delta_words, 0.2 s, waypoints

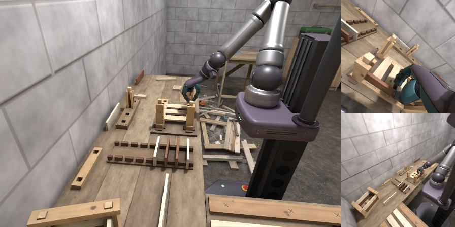R 120 486 975, 0 100 2, -100 0 6, 17, tips 15 31 125, 24 63 125, 6 63 126, -10 40 66, -21 40 59. Base. Camera 606, 1 51 86, 100 -3 0

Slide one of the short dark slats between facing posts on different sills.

R left 3 up 27 near 7 tipaway 0 close 1t500499500i500499500m500500500r500500499l500499501 B500500500
